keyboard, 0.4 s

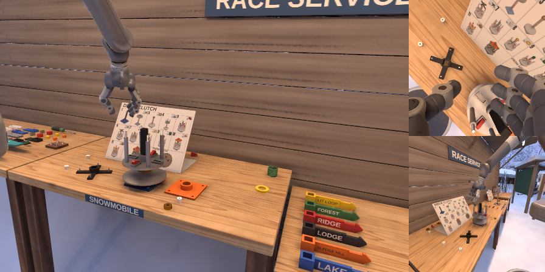R -325 203 1080, -9 93 36, 92 -6 38, 49, tips 0 -37 176, 30 35 178, 0 35 178, -30 35 178. Base. Camera 496, 1 27 96, 100 -5 0

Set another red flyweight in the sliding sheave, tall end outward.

> a1 B 91 10 12.6
